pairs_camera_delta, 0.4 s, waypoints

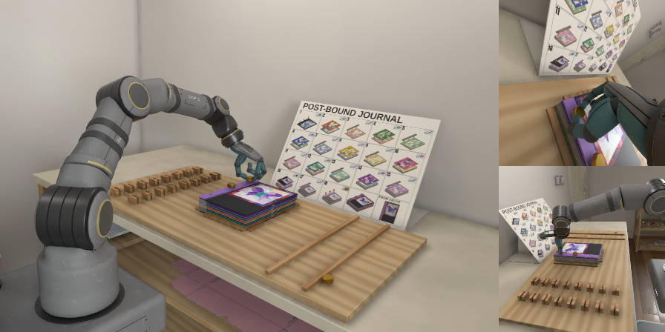R 1 41 1164, -7 96 28, 98 12 -16, 9, tips 17 24 91, 16 52 92, 6 38 52. Base. Camera 1254, 5 -96 -28

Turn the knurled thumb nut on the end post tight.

position x=-2 y=+1 z=+1 rotation rx=-1.6 ry=+24.4 rz=+6.2 grip=-9 thumb thumb_x=+0 thumb_y=+10 thumb_z=-5 index index_x=+1 index_y=-8 index_z=-4 middle middle_x=+0 middle_y=+0 middle_z=+0 | base forward=+0 left=+0 turn_left=+0.0
